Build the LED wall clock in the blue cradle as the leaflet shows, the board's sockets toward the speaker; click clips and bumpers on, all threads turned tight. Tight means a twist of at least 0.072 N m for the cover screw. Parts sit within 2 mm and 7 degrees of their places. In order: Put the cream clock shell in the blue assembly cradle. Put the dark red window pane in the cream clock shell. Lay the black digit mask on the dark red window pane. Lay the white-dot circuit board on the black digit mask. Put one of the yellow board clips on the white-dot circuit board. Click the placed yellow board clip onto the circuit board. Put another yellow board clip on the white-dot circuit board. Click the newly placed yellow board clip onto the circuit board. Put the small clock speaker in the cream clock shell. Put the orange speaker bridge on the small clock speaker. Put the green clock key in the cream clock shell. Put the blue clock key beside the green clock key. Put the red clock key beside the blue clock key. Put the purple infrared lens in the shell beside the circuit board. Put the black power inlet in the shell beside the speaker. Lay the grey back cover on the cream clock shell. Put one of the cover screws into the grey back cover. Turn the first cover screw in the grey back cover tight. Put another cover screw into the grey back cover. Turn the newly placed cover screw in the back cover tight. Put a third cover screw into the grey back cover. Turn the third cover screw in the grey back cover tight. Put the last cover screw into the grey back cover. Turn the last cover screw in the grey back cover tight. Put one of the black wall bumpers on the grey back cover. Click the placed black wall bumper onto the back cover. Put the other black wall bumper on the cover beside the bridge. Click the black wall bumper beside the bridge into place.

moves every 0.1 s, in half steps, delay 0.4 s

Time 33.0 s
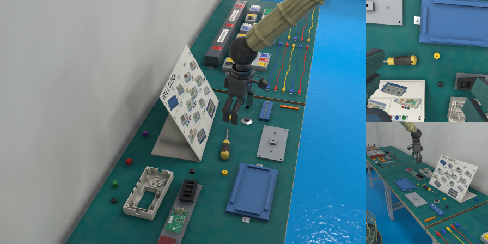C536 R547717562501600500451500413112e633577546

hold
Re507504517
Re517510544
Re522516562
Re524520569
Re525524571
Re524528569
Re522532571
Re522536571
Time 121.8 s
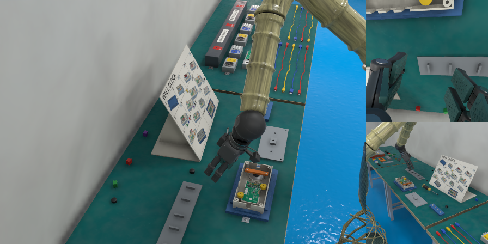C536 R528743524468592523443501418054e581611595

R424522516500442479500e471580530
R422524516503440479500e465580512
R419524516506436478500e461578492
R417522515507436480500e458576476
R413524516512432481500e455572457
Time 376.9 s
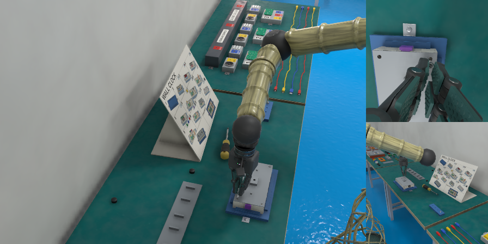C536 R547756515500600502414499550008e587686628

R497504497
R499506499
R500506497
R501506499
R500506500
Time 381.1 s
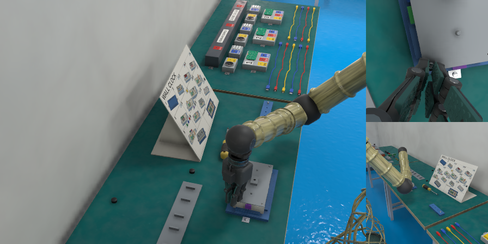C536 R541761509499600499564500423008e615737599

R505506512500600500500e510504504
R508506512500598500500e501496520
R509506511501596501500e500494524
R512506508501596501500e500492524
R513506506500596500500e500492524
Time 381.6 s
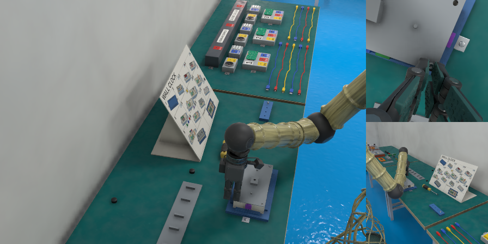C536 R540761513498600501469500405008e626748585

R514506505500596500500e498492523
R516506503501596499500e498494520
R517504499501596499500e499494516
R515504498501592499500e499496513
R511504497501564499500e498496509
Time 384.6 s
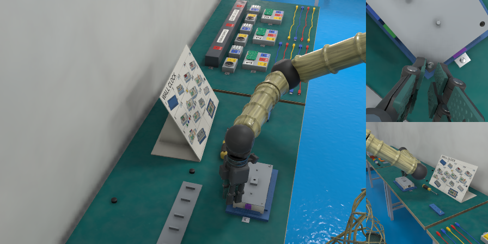C536 R540761510498600500530501405016e596711617

R517498496501390499500e475452510
R517498499501390499500e476454508
R514498502500390500500e479454508
R513500506500392500500e482454511
R513500509500392497500e482452511
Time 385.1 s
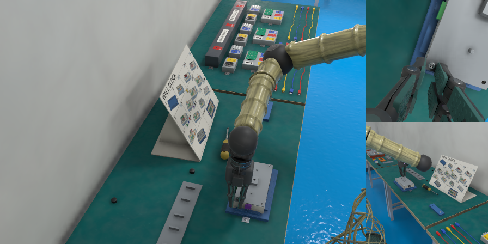C536 R544761507499600498599500488016e588697620

R511500512500392497500e482452508
R506498514500394500500e484452509
R505498515500394500500e485452508
R502498515500394500500e486456504
R498498514500396500500e486454504
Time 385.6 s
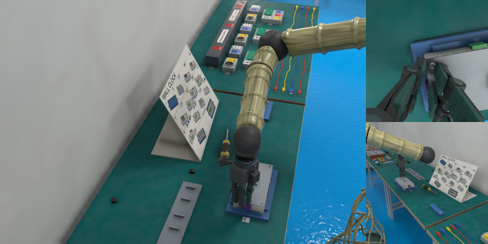C536 R548761509502600499561500579016e582684623

R496500513501396499500e486458501
R494500513501398499500e486460498
R491502510500402500500e487462496
R491502508500424500484e490472496
R496500504500462500500
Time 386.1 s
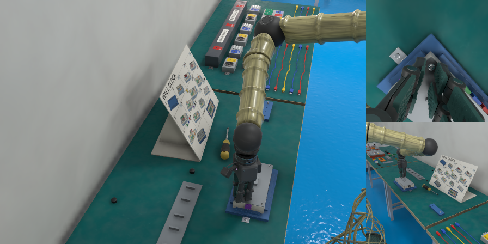C536 R549761513502600501467500594016e578671624

R500500500
R500500500500498500500
R503500497500518500500
R507500495500556500500e509524502
R509500490500586500500e513538504
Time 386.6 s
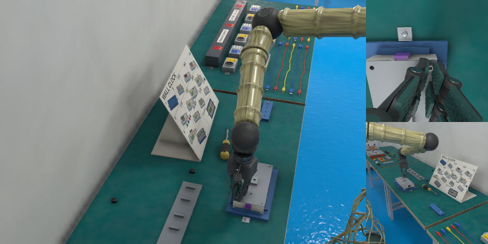C536 R547762515501600502417500556008e575663624

R509500487500598500500e514544502
R508500485500602500500e514544499
R503500484500604500500e515546498
R502500483499604499500e515546498
R499500483497604500500e517546496
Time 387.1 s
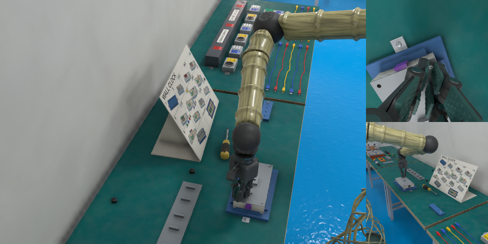C536 R548762513502600501451500587008e577667624

R496500483499606501500e517548493
R493500483497608500500e518548492
R489500485497608500500e519550493
R487500488497608500500e521550492
R485500490499608501500e522550490
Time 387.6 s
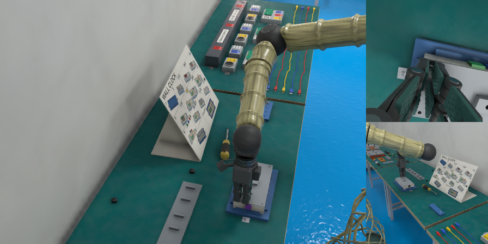C536 R548762510502600500536499593008e581679623

R483500493499610501500e522548490
R483500495499610501500e525550490
R483500498497610503500e526550491
R485500502497610503500e529550491
R486500506499610501500e531552490
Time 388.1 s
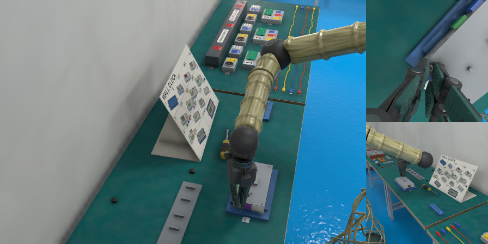C536 R545762508501600499600499507008e586692621

R488500508499610501500e532552488
R491500510500610503500e535552488
R492500512500610503500e536552487
R496500513500610503500e540552485
R499502516500610503500e543554485
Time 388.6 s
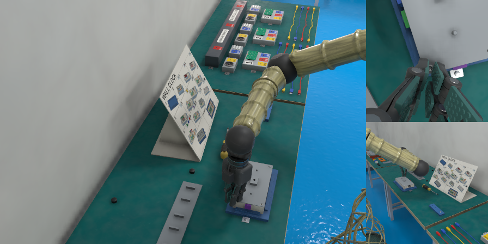C536 R541762509499600499557500418008e593705619

R504502517500610503500e544556480
R507502517501610501500e547558475
R509502514501610501500e548558468
R512502511501610501500e549558463
R515502508501610501500e550560456
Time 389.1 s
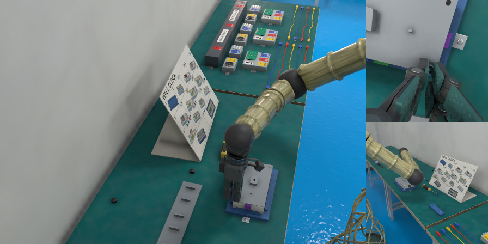C536 R541762513499600501458500409008e603719615

R516502506501610501500e552560447
R517502502503604500500e551556443
R516502501503588500500e545546446
R510502501503550500500
hold
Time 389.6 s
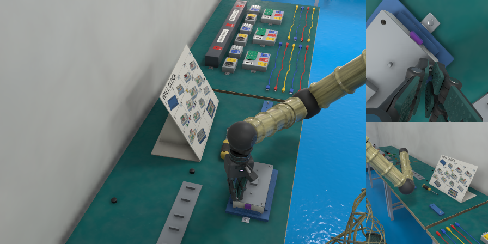C536 R544761515500600501401500490008e616735606

R502504504501502499500
R503504503
hold
R503502503501498499510
R503502503501498499508
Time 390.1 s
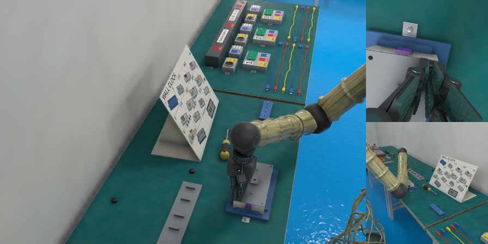C536 R546761515500600502409500541008e625745595

hold
R501504501
R499504501501488501500
R493502502501454501500e478478528
R487500502501420499500
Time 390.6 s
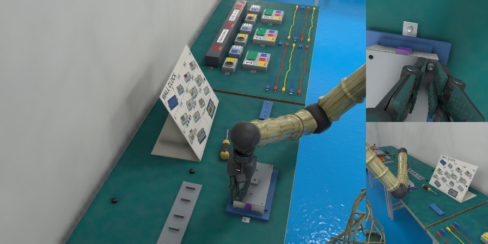C536 R546761515501600501409500541016e625745595

R483500501501400499500e446444554
R483500498501392499500e448440553
R486500495500388500500e449440548
R485500492499386499500e449438543
R487500491500386497500e451440534
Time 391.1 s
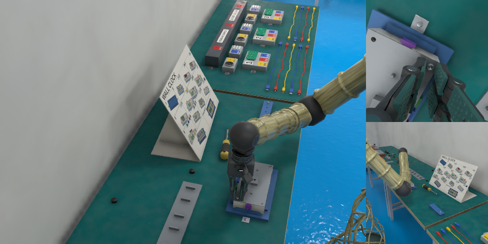C536 R545761515500600502400500502016e620740601

R488498487500388500500e453440528
R492498485500388500500e456442525
R496498483499388499500e459444522
R499498483499390499500e461446516
R503498484499390499500e464448513
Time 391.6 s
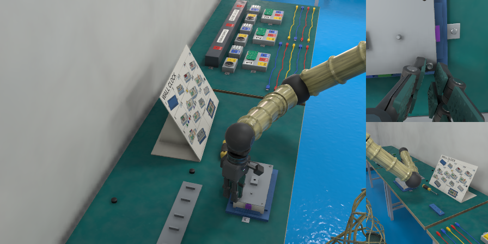C536 R541761513498600502447501415016e606724613

R506500484500390500500e467448513
R510500485500390500500e469450510
R512498489501390499500e471452509
R512498492500390497500e472452510
R514498494499390499500e475452510
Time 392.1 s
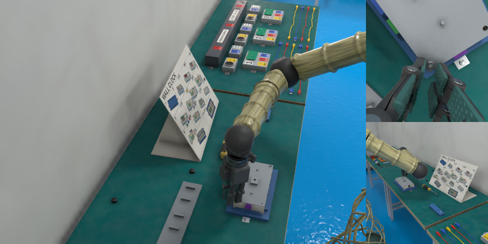C536 R541761510498600499538500407016e595709618

R517498496500390500500e477452511
R517498502500390500500e478452510
R514498505500390500500e481454510
R513500509501392499500e482454508
R512500511501392499500e482454508
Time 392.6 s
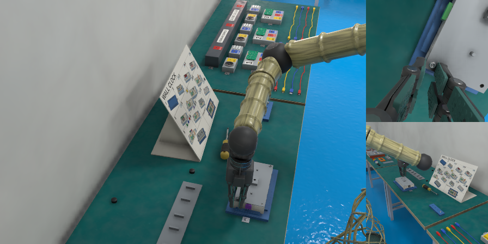C536 R544761507500600498599500486016e587695620

R509498511499392499500e484452509
R508498512499394499500e485454508
R504498514501396499500e485456505
R499500516501396499500e486456504
R497500516500396500500e486452504
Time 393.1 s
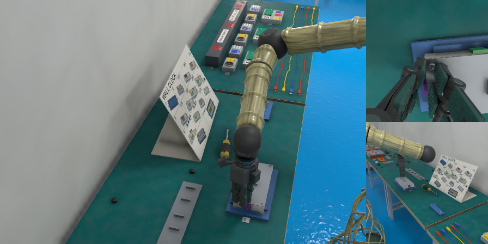C536 R548761509501600499555500584016e582683623

R495498514500396500500e486456501
R492500512500398500500e487464496
R491502510500406500484e488466495
R492502506500438500500e491476495
R499502501500476500500
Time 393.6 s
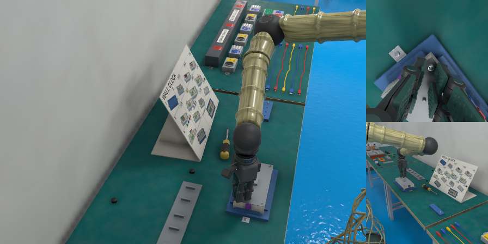C536 R549761513502600501469500595016e578670624

hold
R501500499500502500500
R504500496500532500500e503512500
R508500491500570500500e509528502
R508500488500592500500e513542501
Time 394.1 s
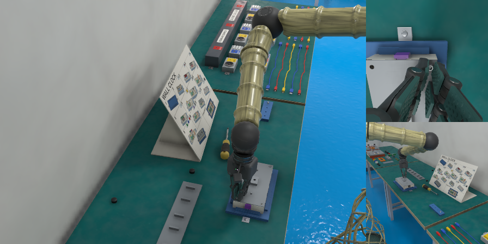C536 R547762515501600501417500556008e575663624

R506502487500602500500e514544502
R505502486500604500500e514544499
R503502484500604500500e515546498
R499502483500604500500e515548495
R496502483497604500500e517546496
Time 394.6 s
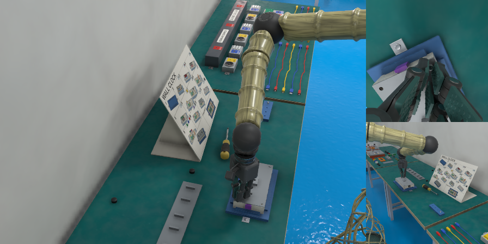C536 R548762513502600501457500590008e577668624

R493502483497606500500e518548498
R491502484497608500500e519550493
R488502487499608501500e521550492
R487502488499608501500e522550493
R484502491497610503500e522550493
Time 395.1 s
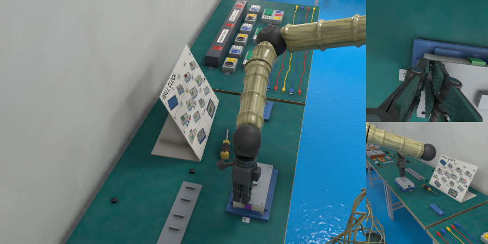C536 R548762509502600500552499585008e580680623

R484502494497610503500e525550493
R483502498497610503500e526550491
R483502501499610501500e528550493
R483502504499610501500e529552491
R486502506497610503500e532552491
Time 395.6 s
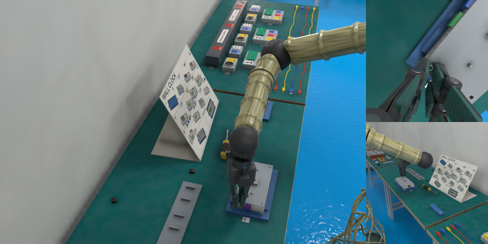C536 R545762508501600499600499509008e586692621

R489502509499610504500e535550491
R491502510500610503500e536552489
R494502513499610501500e539554486
R498502514499610501500e540554485
R501502517500610503500e543554482
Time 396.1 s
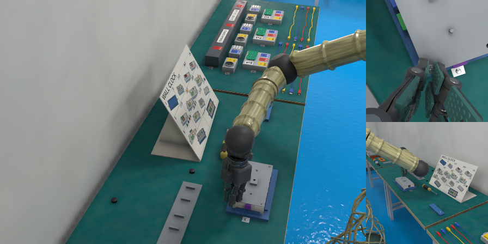C536 R541761509499600499550500413008e593706619

R505502515500610503500e544556478
R508502515501610501500e545558473
R511504512501610501500e546558466
R513504509501610501500e550560459
R516504506501610501500e553560453
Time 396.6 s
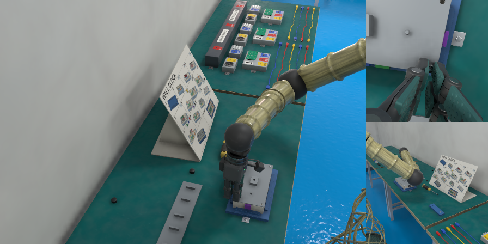C536 R541761513499600501450500413008e604720615

R516504503501606499500e551558446
R516504501501598499500e551554443
R513504501501574499500e537540455
R507504501503536500500e519520479
hold
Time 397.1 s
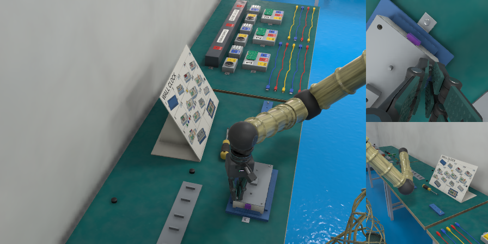C536 R544761515499600502401499489008e617736605

hold
R503504503501498499510
R503504503501498499508
hold
hold
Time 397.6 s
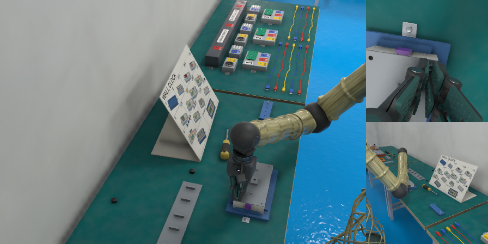C536 R546761515501600502409500541008e624744596

R500504500501492501500
R493502502500460500500e479478527
R489500503501424499500e459458546
R485498502501400499500e448444555
R483498498500390500500e446440554
